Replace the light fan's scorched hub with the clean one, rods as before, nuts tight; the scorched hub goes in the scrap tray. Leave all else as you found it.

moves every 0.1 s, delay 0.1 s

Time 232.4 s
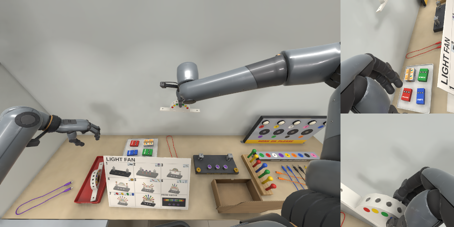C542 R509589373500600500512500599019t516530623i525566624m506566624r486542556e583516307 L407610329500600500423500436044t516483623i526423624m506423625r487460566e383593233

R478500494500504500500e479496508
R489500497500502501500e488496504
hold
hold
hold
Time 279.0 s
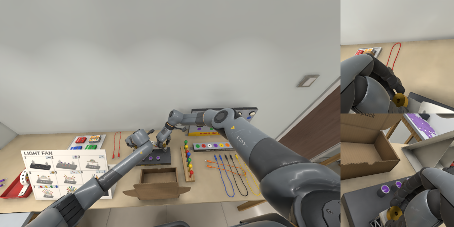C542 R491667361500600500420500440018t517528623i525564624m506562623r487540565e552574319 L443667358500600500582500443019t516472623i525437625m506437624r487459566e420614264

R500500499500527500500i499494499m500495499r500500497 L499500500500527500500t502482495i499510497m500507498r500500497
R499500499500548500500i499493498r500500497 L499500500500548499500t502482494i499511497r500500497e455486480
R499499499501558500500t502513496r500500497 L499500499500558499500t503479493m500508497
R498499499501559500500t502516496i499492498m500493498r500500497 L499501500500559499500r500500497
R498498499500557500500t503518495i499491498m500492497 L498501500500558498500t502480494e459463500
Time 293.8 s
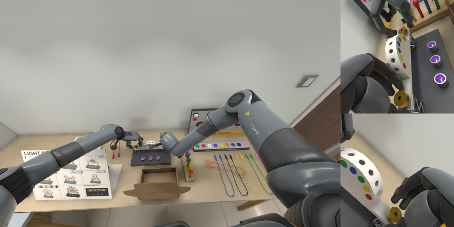C542 R490666361500600500471500596037t517519623i526573624m506573624r487541561e562557322 L442667358499600500418499442036t517479623i526425624m506427624r487458561e392584271

R501501501499464501500r500499505 L501500500500464500500r500501505
R500500501499464501500t500501500 L502499500501465500500t500501501r500501504e500526475
R501500500499463501500 L502499499501463500500
R501501499500455501500r500500501 L501501499501455501500
R502501500500447501500 L500501501501447501500
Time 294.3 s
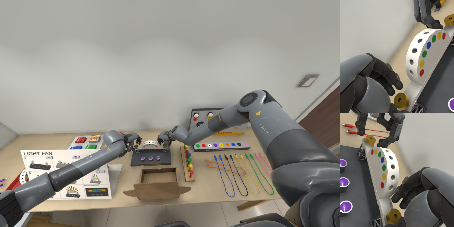C542 R490666361500600500415500552037t517520623i526573624m506573624r487540566e570559321 L443667358500600499476499403037t517480624i526427624m506427625r487459566e394598258

R503502501499442500500 L500501501501441501500
R502503501499441500500 L500501501500440501500e547533505
R500504500499442500500 L499502500500441502500
R499505499499445500500 L499502500500445502500
R497503499499464500500m500505501 L500502499499464502500
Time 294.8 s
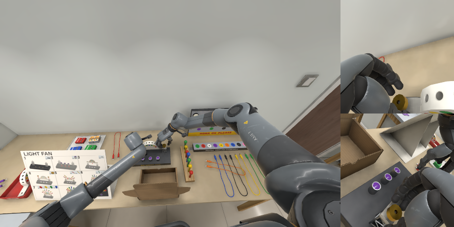C542 R491668361500600501413500450035t517520623i526573624m506570624r487540567e556572320 L442668358501600501574500433037t517480624i526427624m506427625r487459566e418615260

R497500498499487500500m500505501 L500501498499486501500
Rm500506502
R498500498m500507502
hold
Rm500507501
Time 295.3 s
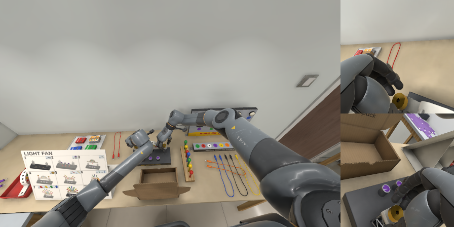C542 R491668361500600500420500440035t517520623i526573624m506571625r487540567e552574320 L442668358500600501582500443037t517480624i526427624m506427625r487459566e422616262

hold
Rm500507501
Rm500507501 L500500500
Rm500507501
hold
Rm500507501
hold
Rt500505500i500497500m500497500 Lt500494500i500504500m500505500
Rt500510500i499491500m500490500 Lt500488500i499510500m500511500
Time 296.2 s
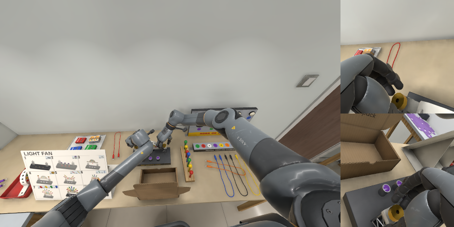C542 R491668361500600500420500440035t517521623i526573624m506572625r487540567e552574319 L443668358500600500582500443035t517479624i526428624m506427625r487459566e422616262

Rt500511500i499490500m500490500 Li499511500m500511500
Rt500504500i499491500m500495500 Lt500494499i500502500m500502499
Rt500498500i500496500m500497500 L500500500t501489496i500502499m500503498r500500498
Rt500503499i500500499m500498499 Lt502481493i500505497m500506496r500500497
Rt501512497i500497499m500494498r500500498 L500500500t502480494i499508498m500508497
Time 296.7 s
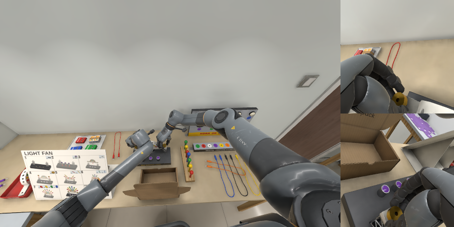C542 R490668361500600500420500440021t517526624i525564624m506563625r487540567e552575319 L443668358500600500582500443018t517470623i525435624m506435624r487459565e422616262

Rt502520494i500494498m500491496r500500497 Lt502481494i499508498m500509497r500500497
R500501500500511500500t502521494i499491498m500490496 L499499501500511500500r500500497e486497497
R500500499500534499500t501520494r500500497 L498500502500535500500
R499499499500552499500r500500497 L497500501500552499500r500500497
R498499499500559500500i499491497m500490496 L497500501500559499500m500507497e449476484
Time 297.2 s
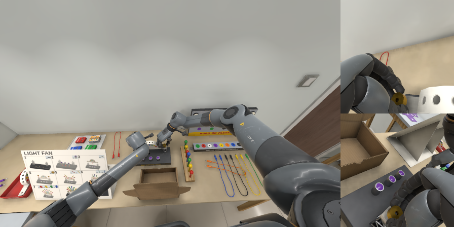C542 R491668361501600500402501481017t516530623i525563624m506563625r487540562e564569320 L443668358500600500549500413017t517470623i525437624m506437624r487459561e410613258

R498499499501559501500t503520494r500500497 L498500501501560499500
R498499500501556501500 L498500501501557499500r500499498
R498499500500553500500 L498500502500553499500e468455517
R499499500500544500500i499493498r500501497 L498500502500545499500
R499499500500537499500 L498500502500538498500m500506498r500499498
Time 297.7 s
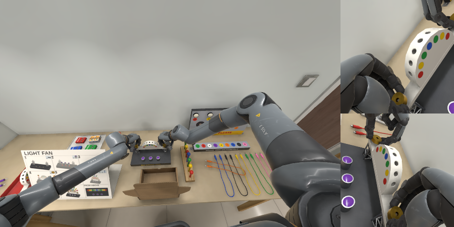C542 R490668361500600500426500567017t515529623i525563624m506563625r487540559e569559321 L443668357499600499460499408017t518470623i525437624m506437623r487458558e393597259

R499499500500534499500 L497500502500534499500
R499499500500535499500 L497500502500534500500
R499499500500535499500t505519493i499491497r500502499 L498500502500535500500
R499499500500535499500 L499500502500536499500t499482494i499508497
R499499500500538499500 L499500502500539499500
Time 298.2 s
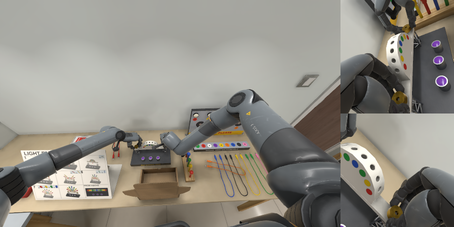C542 R490668361499600499489500599017t518530623i525564624m506563625r486543556e559559322 L442668357499600500410499457017t519469623i525435624m506437623r486458556e394584274

R498499501501546499500e474515499 L499500501500547499500
R498498501500546499500t502518494m500489495 L500500501499547499500
R499498500500528499500 L501500501499529499500
hold
Lt498483495i499509498m500508497
